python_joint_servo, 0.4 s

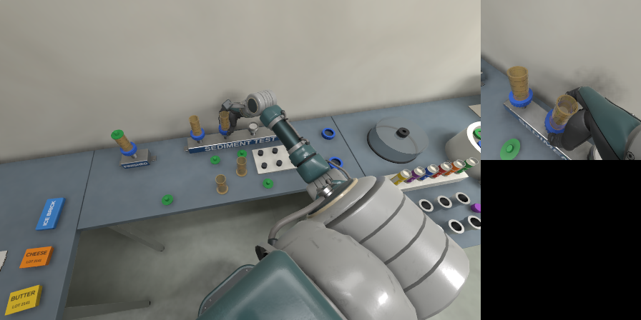R joints 10 33 5 89 44 -61 15, 567 -337 100, 10 35 -93, 97 -25 1, 46, tips 16 11 124, 23 72 125, 7 72 125, -10 43 56, -22 42 51. Torso joints 762. Base. Head -38 58. Camera 107 -48 710, 42 -33 -85, -62 -78 0
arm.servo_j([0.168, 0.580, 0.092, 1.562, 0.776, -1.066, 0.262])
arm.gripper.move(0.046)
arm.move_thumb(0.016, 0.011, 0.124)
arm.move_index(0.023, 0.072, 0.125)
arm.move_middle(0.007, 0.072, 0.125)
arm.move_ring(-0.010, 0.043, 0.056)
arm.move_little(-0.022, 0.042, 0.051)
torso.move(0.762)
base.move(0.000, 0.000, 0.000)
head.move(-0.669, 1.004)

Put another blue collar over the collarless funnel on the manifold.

arm.servo_j([0.132, 0.491, 0.125, 1.657, 0.495, -1.097, 0.563])
arm.gripper.move(0.031)
arm.move_thumb(0.017, 0.031, 0.122)
arm.move_index(0.023, 0.064, 0.123)
arm.move_middle(0.006, 0.062, 0.122)
arm.move_ring(-0.010, 0.042, 0.056)
